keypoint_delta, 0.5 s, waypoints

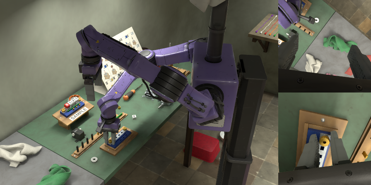R -148 1051 1174, 0 100 0, -98 0 20, 24. L -174 677 1039, 0 100 0, -15 0 -99, 94. Base. Camera 1916, -1 55 83, 100 1 0

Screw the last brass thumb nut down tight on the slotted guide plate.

R499499500479501547523501452 L500500500 B500500500
